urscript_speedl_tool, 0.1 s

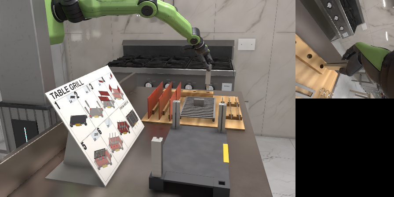R 328 272 1406, 45 88 -12, 25 0 97, 21, tips 16 27 124, 24 63 125, 6 62 125, -10 43 56. Base. Camera 1318, -1 30 95, 100 2 0

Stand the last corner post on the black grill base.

speedl(in_tool([-0.043, -0.223, 0.036, -0.33, -0.01, -0.62]), a=5)
rq_move(239)
set_thumb([0.000, 0.000, 0.000])
set_index([0.000, 0.000, 0.000])
set_middle([0.000, 0.000, 0.000])
set_ring([0.000, 0.000, 0.000])
set_base([0.000, 0.000, 0.00])
